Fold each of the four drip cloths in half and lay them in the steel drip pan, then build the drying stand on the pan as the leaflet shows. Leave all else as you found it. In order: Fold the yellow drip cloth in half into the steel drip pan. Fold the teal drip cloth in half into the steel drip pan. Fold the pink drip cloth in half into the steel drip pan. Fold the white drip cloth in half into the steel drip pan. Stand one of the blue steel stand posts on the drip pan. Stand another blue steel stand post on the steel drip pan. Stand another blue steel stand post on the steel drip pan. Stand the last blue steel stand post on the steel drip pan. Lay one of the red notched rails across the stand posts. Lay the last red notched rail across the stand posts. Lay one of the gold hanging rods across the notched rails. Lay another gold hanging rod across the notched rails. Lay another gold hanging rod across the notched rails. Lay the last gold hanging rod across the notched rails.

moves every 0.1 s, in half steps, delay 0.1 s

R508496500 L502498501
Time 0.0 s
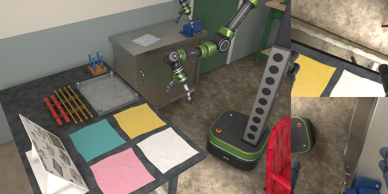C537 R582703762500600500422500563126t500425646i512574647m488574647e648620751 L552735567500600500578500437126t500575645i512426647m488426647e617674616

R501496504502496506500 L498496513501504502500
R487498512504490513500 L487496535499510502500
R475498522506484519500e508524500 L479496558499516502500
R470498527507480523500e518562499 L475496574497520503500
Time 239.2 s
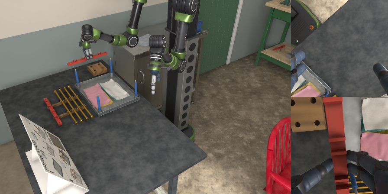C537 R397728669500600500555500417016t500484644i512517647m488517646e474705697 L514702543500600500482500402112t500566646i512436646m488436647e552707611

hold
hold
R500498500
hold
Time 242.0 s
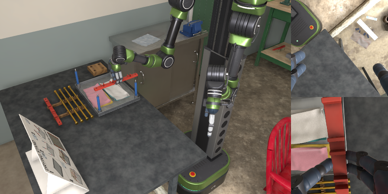C537 R456727591500600500556500417016t500483645i512516646m488516646e533705620 L574702465500600500482500402112t500566646i512436646m488436647e611707534

hold
hold
R502498501
hold
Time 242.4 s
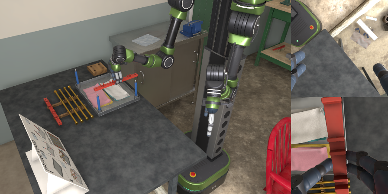C537 R455728592500600500556500417017t500483645i512516646m488516646e533705620 L573702466500600500482500402112t500566646i512436646m488436647e611707534

hold
hold
hold
hold
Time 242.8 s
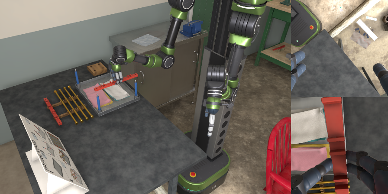C537 R456728592500600500556500417017t500483645i512516646m488516646e533705620 L574702466500600500482500402112t500566646i512436646m488436647e611707534

R501502502
R502506499
R503510497
R505512496
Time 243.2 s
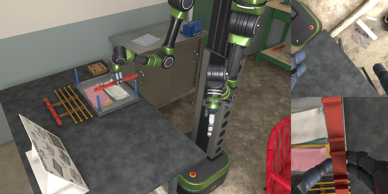C537 R455729592500600500555500417017t500483645i512516646m488516646e533705620 L573702466500600500482500402112t500566646i512436646m488436647e611707534

R503514497502500499500
R503514497
R501514498
R503512497
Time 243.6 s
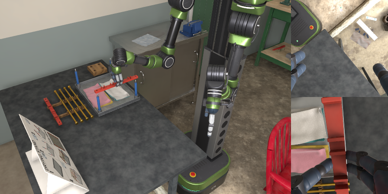C537 R456732591500600501555500417017t500483645i512516646m488516646e533705620 L573702466500600500482500402112t500566646i512436646m488436647e611707534

hold
hold
hold
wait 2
R501500502
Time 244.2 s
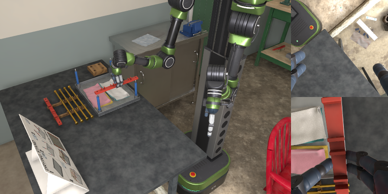C537 R456733590500600501555500417017t500483645i512516646m488516646e534705621 L573702466500600500482500402112t500566646i512436646m488436647e611707534

R501502502
R501504502499500498500
R502504501
R502504501
R502504501
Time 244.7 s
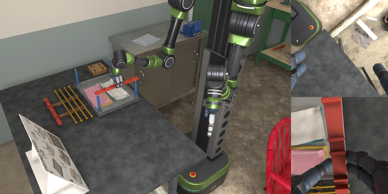C537 R456734590501600501555500417017t500483645i512516646m488516646e534705621 L573702466500600500482500402112t500566646i512436646m488436647e611707534

R502506501
R501506502
R501506502
R501504502
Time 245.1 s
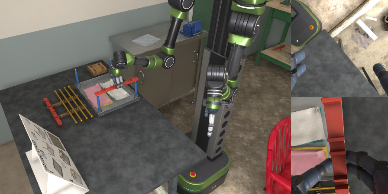C537 R456735590501600501555500417017t500483645i512516646m488516646e534705621 L573702466500600500482500402112t500566646i512436646m488436647e611707534

R502502501
R502500501
hold
hold
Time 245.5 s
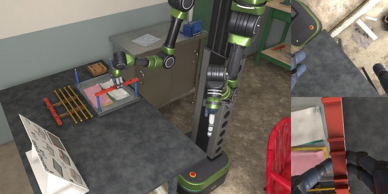C537 R456736591501600501555500417017t500483645i512516646m488516646e534705621 L573702466500600500482500402112t500566646i512436646m488436647e611707534

R502502501
R502506501
R502508501
R501508502
R501508502
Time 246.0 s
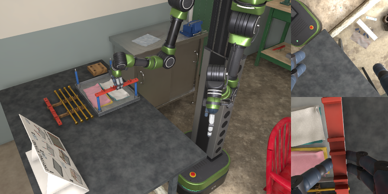C537 R456737590501600501555500417017t500483645i512516646m488516646e535705621 L573702466500600500482500402112t500566646i512436646m488436647e611707534

R501508502
R502508501t500517493m500487495
R502508501
R502506501
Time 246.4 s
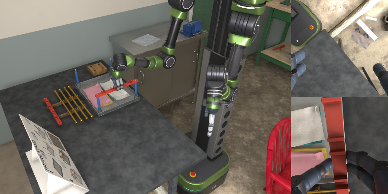C537 R456739591501600501555500417016t500483645i512516646m488516646e535705622 L573702466500600500482500402112t500566646i512436646m488436647e611707534

R502506501
hold
hold
hold
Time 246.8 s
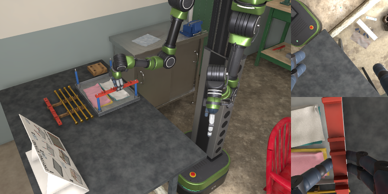C537 R456740591501600500555500417016t500483645i512516646m488516646e535705622 L574702466500600500482500402112t500566646i512436646m488436647e611707534

R501500502
R501498502t500512496i500489496m500490497
Rt500504499i500496499m500496499
Rt500499500i500501500m500501500
Rt500498500i500502500m500502500
Rt500497500i500503500m500503500
Rt500497500i500503500m500503500
hold
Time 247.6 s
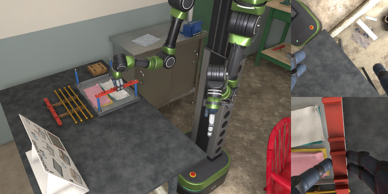C537 R456740591501600501555500417026t500478645i512521647m488521646e535705622 L573702466500600500482500402112t500566646i512436646m488436647e611707534

Rt500498500i500503500
Rm500501500
Rt500499500m500501500
R502496501t500499500m500501500
R502486501
R502474501m500501500
R500462500
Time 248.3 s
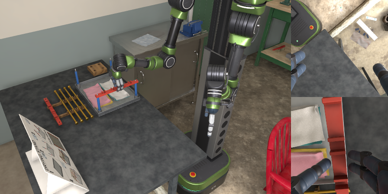C537 R456738591501600500555500417028t500477645i512522647m488522646e535705621 L573702466500600500482500402112t500566646i512436646m488436647e611707534

R501452502
R501448502
R501446502
R502450501
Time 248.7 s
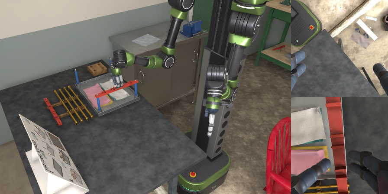C537 R456731591501600501555500417029t500477645i512522647m488522646e533705620 L573702466500600500482500402112t500566646i512436646m488436647e611707534

R502458501
R502472501
hold
hold
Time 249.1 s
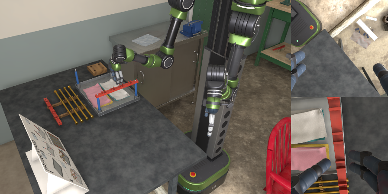C537 R456725591501600500555500417029t500477645i512522647m488522646e531704619 L573702466500600500482500402112t500566646i512436646m488436647e611707534

hold
hold
B501496500
B502484500
B504468500
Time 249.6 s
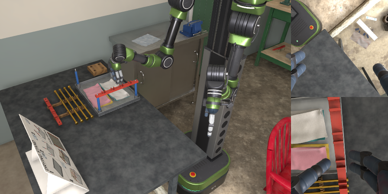C537 R455724591501600501555500417029t500477645i512522647m488522646e529704621 L573702467500600500482500402112t500566646i512436646m488436647e609707535

B506455500
B508448500
B507449500
B506458500
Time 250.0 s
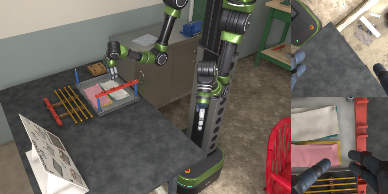C537 R442725605501600500555500417029t500477645i512522647m488522646e516704635 L560702481500600500482500402112t500566646i512436646m488436647e596707550

B504474500
hold
hold
B499501500
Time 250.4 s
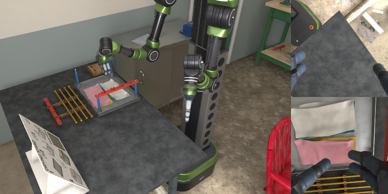C537 R436725612502600500555499417029t500477645i512522647m488522646e511704640 L553702488501600499482499402112t500566646i512436646m488436647e591707555

B500498500
B500496500
B501495500
B501494500
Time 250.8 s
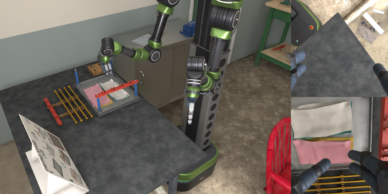C537 R436724612501600501555500417029t500477645i512522647m488522646e511704641 L554702487500600500483500402112t500566646i512436646m488436647e590707556

B501493500
B501493500
B501492500
B501492500
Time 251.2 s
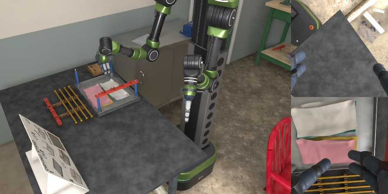C537 R434724614501600501555500417029t500477645i512522647m488522646e509704643 L551702489500600500482500402112t500566646i512436646m488436647e588707558

B501491500
B502490500
B502489500
B502489500
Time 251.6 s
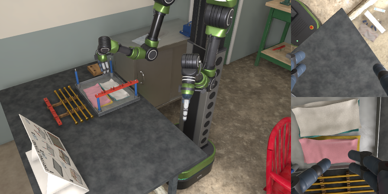C537 R431724617501600501555500417029t500477645i512522647m488522646e506704646 L549702492500600500482500402112t500566646i512436646m488436647e586707561

B501490500
B501489500
B501489500
B502488500
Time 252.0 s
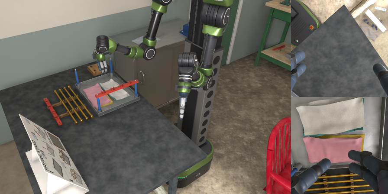C537 R428724620501600501555500417029t500477645i512522647m488522646e503704649 L546702496500600500482500402112t500566646i512436646m488436647e583707564

B502489500
B502489500
B501489500
B501489500
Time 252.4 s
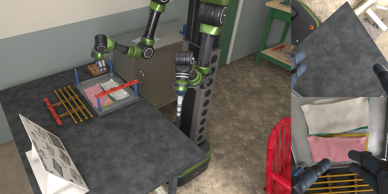C537 R424725624501600501555500417029t500477645i512522647m488522646e500704653 L542702500500600500482500402112t500566646i512436646m488436647e579707567

B501490500
B502490500
B502491500
B501491500
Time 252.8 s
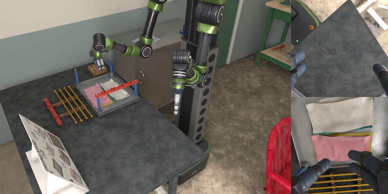C537 R422724627501600500555500417029t500477645i512522647m488522646e497704656 L539702503500600500482500402112t500566646i512436646m488436647e576707570

B501492500
B501492500
B501494500
B501495500
